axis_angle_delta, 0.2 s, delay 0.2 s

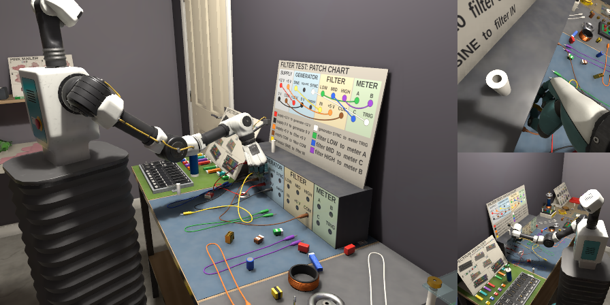R 612 -322 104, 36 22 -91, -32 -88 -34, 4, tips 15 34 105, 18 60 109, 6 45 63, -10 43 56, -22 42 51. Base. Camera -386 -1208 637, 64 70 -32, 73 -69 -3

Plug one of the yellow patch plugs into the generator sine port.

position: -3.8 1.3 2.1; rotation: 0.05 -0.15 0.99 17.6; gripper: 0.2; thumb: 0.2 0.1 0.0; index: 0.0 0.0 -0.1; middle: 0.0 -0.1 0.5; ring: 0.0 0.0 0.3; little: 0.0 0.0 0.3
base: 0.0 0.0 0.0
